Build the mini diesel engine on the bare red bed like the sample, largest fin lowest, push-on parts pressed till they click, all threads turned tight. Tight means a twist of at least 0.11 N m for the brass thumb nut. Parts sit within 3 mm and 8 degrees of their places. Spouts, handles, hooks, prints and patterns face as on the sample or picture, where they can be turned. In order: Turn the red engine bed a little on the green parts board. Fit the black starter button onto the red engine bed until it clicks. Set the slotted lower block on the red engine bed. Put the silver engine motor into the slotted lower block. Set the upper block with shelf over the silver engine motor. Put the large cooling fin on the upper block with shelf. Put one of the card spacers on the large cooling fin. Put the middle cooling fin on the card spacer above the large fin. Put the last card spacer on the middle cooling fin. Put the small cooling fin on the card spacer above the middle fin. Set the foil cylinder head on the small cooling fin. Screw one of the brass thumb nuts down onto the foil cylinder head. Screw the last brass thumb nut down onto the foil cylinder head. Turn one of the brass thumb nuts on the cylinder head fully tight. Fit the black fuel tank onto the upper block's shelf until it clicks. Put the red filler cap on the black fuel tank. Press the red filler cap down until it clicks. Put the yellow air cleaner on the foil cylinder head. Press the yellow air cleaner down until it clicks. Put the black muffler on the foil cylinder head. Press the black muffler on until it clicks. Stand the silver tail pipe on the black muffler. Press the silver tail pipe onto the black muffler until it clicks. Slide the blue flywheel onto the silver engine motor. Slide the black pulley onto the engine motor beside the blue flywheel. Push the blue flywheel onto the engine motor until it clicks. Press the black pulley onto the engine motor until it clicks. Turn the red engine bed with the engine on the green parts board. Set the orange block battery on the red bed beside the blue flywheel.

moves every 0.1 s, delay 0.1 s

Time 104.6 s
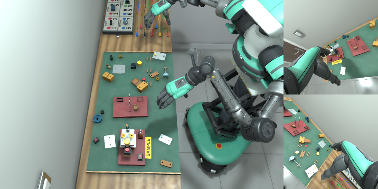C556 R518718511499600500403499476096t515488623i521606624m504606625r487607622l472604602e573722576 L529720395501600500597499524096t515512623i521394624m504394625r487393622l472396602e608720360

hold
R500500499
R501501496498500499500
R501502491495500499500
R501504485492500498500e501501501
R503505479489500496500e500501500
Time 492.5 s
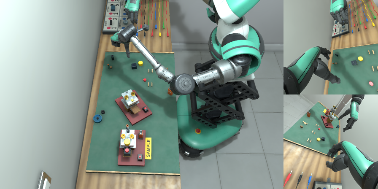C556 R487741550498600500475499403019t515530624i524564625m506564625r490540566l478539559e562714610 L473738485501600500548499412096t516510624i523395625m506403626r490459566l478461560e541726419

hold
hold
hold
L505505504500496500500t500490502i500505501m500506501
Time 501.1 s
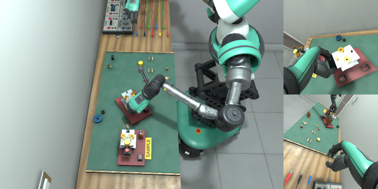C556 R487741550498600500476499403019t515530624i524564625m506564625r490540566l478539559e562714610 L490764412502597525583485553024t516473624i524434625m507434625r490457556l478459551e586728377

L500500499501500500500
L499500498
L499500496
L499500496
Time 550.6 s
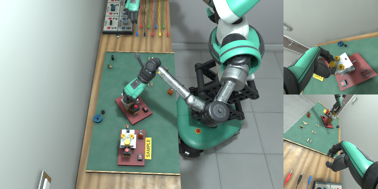C556 R487740550498600500476499403019t515530624i524564625m506564625r490540566l478539559e562714610 L485754418500600501584499554019t516473624i524439626m506439625r490457556l478458551e572730383

L500501500
hold
hold
Lt501491498i499505498m500503499
Lt501500500i500500501m500501500
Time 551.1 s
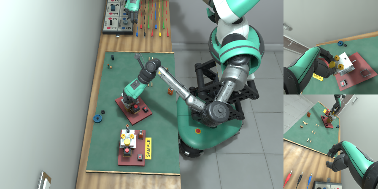C556 R487741550498600500475499403019t515530624i524564625m506564625r490540566l478539559e562714610 L485754418500600501584499554019t515473624i524440625m506439625r490457556l478458551e572730383

Lt500501500i500499500m500499500
Lt500501500i500499500m500498500
Lt500502500i500498500m500497500
Lt500502500i500497500m500497500
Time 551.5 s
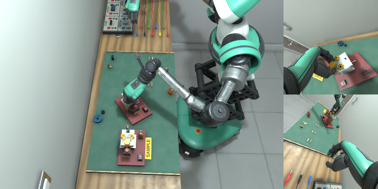C556 R487741550498600500475499403019t515530624i524564625m506564625r490540566l478539559e562714610 L485754418500600501584499554023t515475624i525438626m506437625r490457556l478458551e572730383

Lt500508500i500489500m500490500r500502503l501502502
Lt500511500i499485500m500486500r500501503l500501502
Lt500508500r500502506l501502505
Lt500503500r500500504l500501503
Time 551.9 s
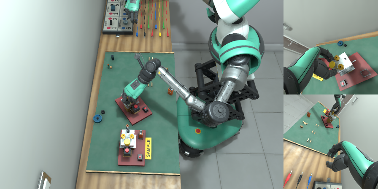C556 R487741550498600500475499403019t515530624i524564625m506564625r490540566l478539559e562714610 L485754418500600501584499554044t515484625i524425626m506425625r490458559l478459553e572730383

Lr500501503l501502504
Lr500500502
Lr500500502l501501502
L500499500r500500502l500500502
Lr500500502
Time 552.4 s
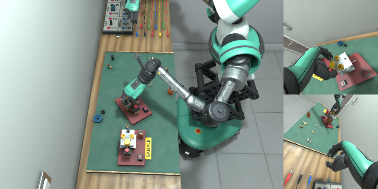C556 R487741550498600500475499403019t515530624i524564625m506564625r490540566l478539559e562714610 L485754418500600501584499554049t515485625i524422626m506422625r490459564l479462558e572730383

hold
Lr500501501
Lr500501501
L500499500
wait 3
L501493500
L503487501e500493499
L511488503
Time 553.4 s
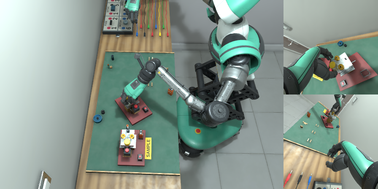C556 R487741550499600500475499403019t515530624i524564625m506564625r490540566l478539559e562714610 L485752418500600501584500554049t515485625i524422626m506422625r490460566l479461559e572729383

L519495505
L521499506499500499500
L518500505
L510500503
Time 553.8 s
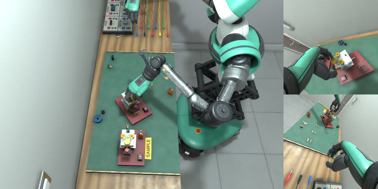C556 R487740550498600500475499403019t515530624i524564625m506564625r490540566l478539559e562714610 L492750420500600500584500554049t515485625i524422626m506422625r490460566l479461559e576727381

hold
hold
L500500500
hold
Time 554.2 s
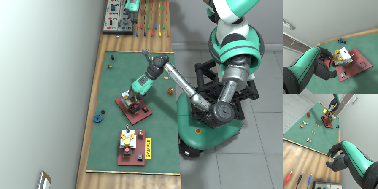C556 R487741550499600500475499403019t515530624i524564625m506564625r490540566l478539559e562714610 L493750420501600500584499554049t515485625i524422626m506422625r490460566l479461559e576727381

L501502500
L501504500
L500506500
L500500500
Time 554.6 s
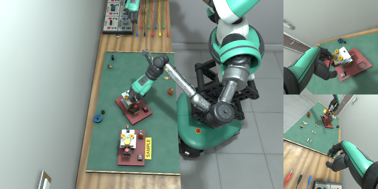C556 R487740550498600500476499403019t515530624i524564625m506564625r490540566l478539559e562714610 L493751420500600500584500554048t515485625i523422626m506422625r490460566l479461559e576728381

hold
hold
hold
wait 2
L500501500i500500499
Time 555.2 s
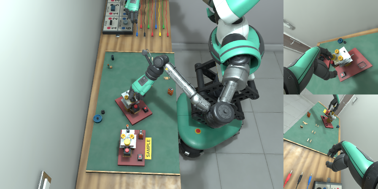C556 R487741550498600500475499403019t515530624i524564625m506564625r490540566l478539559e562714610 L493751420501600500584499554049t515485625i524422626m506422625r490460566l479461559e576728381

L500503499500500499500
L500504499501500498500
L500505499
L500507499500500497500
L500508499i500500501
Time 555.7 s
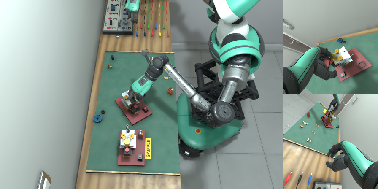C556 R487740550498600499475499403019t515530624i524564625m506564625r490540566l478539559e562714610 L493751420501600501584499554048t515485625i524422624m506422625r490460566l479461559e576728381

L500510499500501496500
L500512499
L500513499501500496500i500499501
L500515499501500495500
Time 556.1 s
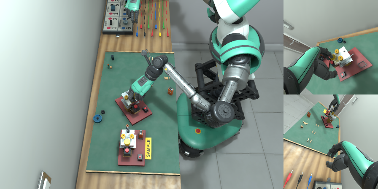C556 R487740550498600499475499403019t515530624i524564625m506564625r490540566l478539559e562714610 L493751420502600500584498553048t515485625i524423625m506422625r490460566l479461559e576728381

Li500498502
hold
hold
hold
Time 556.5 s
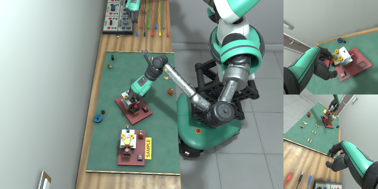C556 R488740550498600499476499403019t515530624i524564625m506564625r490540566l478539559e562714610 L493751420502600500584498554048t515485625i524423625m506422625r490460566l479461559e576728381

L501512499500500496500i500497501
L501510500
L500507500500500497500i500497501
L500505500501500498500i500497501
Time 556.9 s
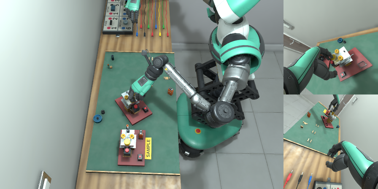C556 R487740550498600499475499403019t515530624i524564625m506564625r490540566l478539559e562714610 L493751420502600500584498554048t515485625i523422626m506422625r490460566l479461559e576728381

L500502500501500499500
L500499500500500499500
L500497500500500500500i501497500
L500495500500500501500
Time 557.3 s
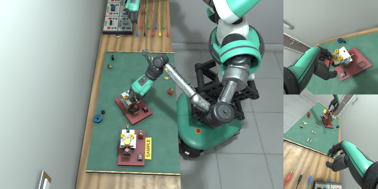C556 R487740550498600500476499403019t515530624i524564625m506564625r490540566l478539559e562714610 L493750420502600500584499554049t515485625i524420627m506422625r490460566l479461559e576728381

Li500501499
Li500502499
hold
Li500501500
L500499500
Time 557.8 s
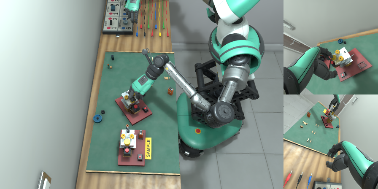C556 R487740550498600500475499403019t515530624i524564625m506564625r490540566l478539559e562714610 L493749420501600500584499554049t515485625i524422625m506422625r490460566l479461559e576728381

L501494500
L501488500
L500488501
L500491501
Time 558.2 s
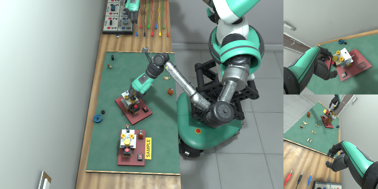C556 R487740550498600500475499403019t515530624i524564625m506564625r490540566l478539559e562714610 L493746420501600500584499554049t515485625i524422626m506422625r490460566l479461559e575727381

L500499500
L500505499
L500506499
hold
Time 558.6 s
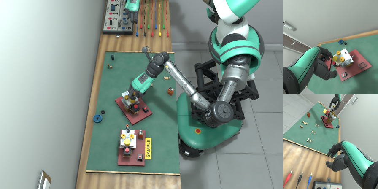C556 R487740550498600500475499403019t515530624i524564625m506564625r490540566l478539559e562714610 L493747420501600500584499554049t515485625i524422626m506422625r490460566l479461559e575727381

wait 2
Li500498500m500501500
Lt500506501i498492501m499509497
Lt500516501i495482501m499526480
Lt500523499i494477499m500532461
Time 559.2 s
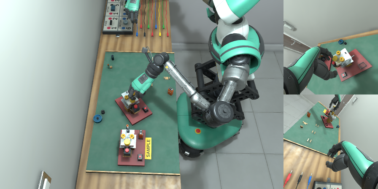C556 R487740550498600500475499403019t515530624i524564625m506564625r490540566l478539559e562714610 L493747420501600500584499554052t515488625i523416626m506428623r490460566l479461559e575727381

Lt500520498i493482497m501522456
Lt500512497m501509471
Lm501502490
Lm500500496
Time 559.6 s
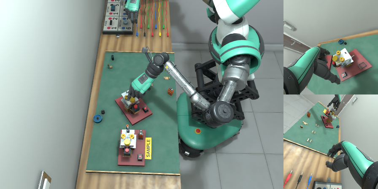C556 R487740550498600500475499403019t515530624i524564625m506564625r490540566l478539559e562714610 L493747420501600500584499554070t515511623i515395624m506456577r490460566l479461559e575727381

Lt500501500
hold
hold
hold
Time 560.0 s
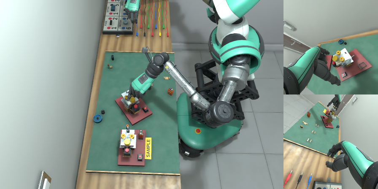C556 R487741550498600500475499403019t515530624i524564625m506564625r490540566l478539559e562714610 L493747420501600500584499554072t515512623i515395624m506456574r490460566l479461559e575727381

R507496500500502500500 L497497508t500490501i500505501
R516492500500504500500 L493495517500501500500t500489501i500511501
R528485500500510500500 L487497531500504500500t500489501i500511501
R537481500500515500500 L482501542500507500500t500489500i500512500
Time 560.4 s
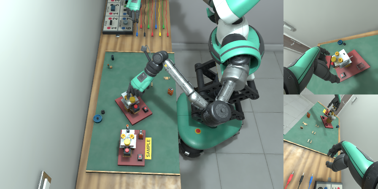C556 R491739550498600500472499404019t515530624i524564625m506564625r490540566l478539559e567714614 L491746425501600500585499553058t515502624i515403625m506456574r490460566l479461559e569728385

R541478500499517500500 L478507552500512500500t500488500i500513500e467504526
R540480500499516500500 L476510557499516501500t500488500i500513500e468504528
R531484500500511500500 L475511559500518501500t500488500i500513500e470504530
R521489500500506499500 L474513559500519500500t500489500i500512500
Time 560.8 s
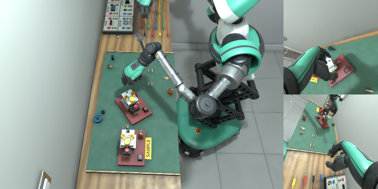C556 R507730550498600499451498413019t515530624i524564625m506564625r490540566l478539559e580712622 L482749446501600500593499537037t515489624i515419625m506456574r490460566l479461559e556730396

R509494500 L473513558500519501500t500491500i500511500
R503498500 L474515558500519501500t500491500i500505500
L474515558501519501500t500498500i500504500
L475515558501519501500t500497500
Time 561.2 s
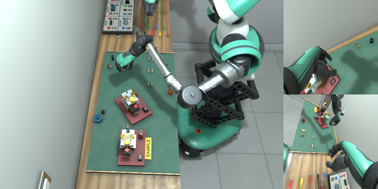C556 R511728550498600499448499415019t515530624i524564625m506564625r490540566l478539559e581712622 L471755470502600499599499511020t515477625i515430625m506456574r490460566l479461559e545732412

R500500500 L475515558501518501500t500495499i500506499e482500541
L475516558500518501500t502475492i503524492m500500498r500499498l500499499
L474517557500518501500t500496499i500503499m500501500r500499500l500500501
L475519555501516501500t500505502i499493502m500500501r500500501l500500501
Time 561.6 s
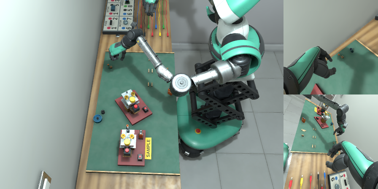C556 R511728550498600499448499415019t515530624i524564625m506564625r490540566l478539559e581712622 L461761494502600499599498485000t516463621i517445622m506456573r490460565l479461558e538732430

L479519548501511501500t499512504m500500501
L484520537501506501500
L490519522
L495517509t500501500
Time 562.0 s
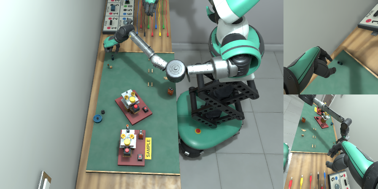C556 R511728550499600499448499415019t515530624i524564625m506564625r490540566l478539559e581712622 L453769512502600499596498471014t515473625i515433625m506456574r490460566l478461560e537733447

L498510501
L499504499500500501500
hold
hold
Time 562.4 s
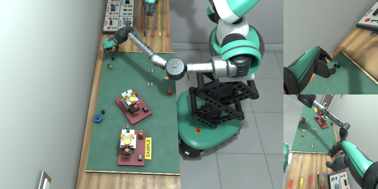C556 R511728550498600499448499415019t515530624i524564625m506564625r490540566l478539559e581712622 L452773513501600499596499471015t515474625i515433625m506456574r490460566l478461560e537734448

hold
L500504499
L500509499
L500513499
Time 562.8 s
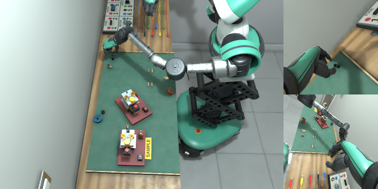C556 R511728550498600499448499415019t515530624i524564625m506564625r490540566l478539559e581712622 L452775513501600499596499471015t515474625i515433625m506456574r490460566l478461560e537735448

L499513499
L499513500
L500511500
L501506500
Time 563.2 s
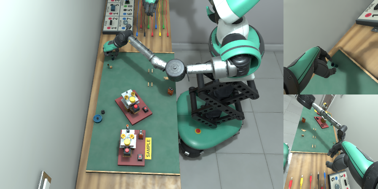C556 R511728550499600499448499415019t515530624i524564625m506564625r490540566l478539559e581712622 L452780513501600499596499471015t515474625i515433625m506456574r490460566l478461560e538737448

hold
L500500500
hold
Lt500496500i500503500
Lt500494500i500505500
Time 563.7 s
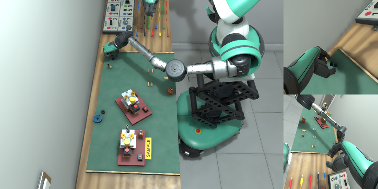C556 R511728550498600499448499415019t515530624i524564625m506564625r490540566l478539559e581712622 L452781513501600499596499471014t515474625i515433626m506456574r490460566l478461560e538738448

Li500505500
Lt500495500i500506500
Lt500495500i501506500
Lt500495500i501506500
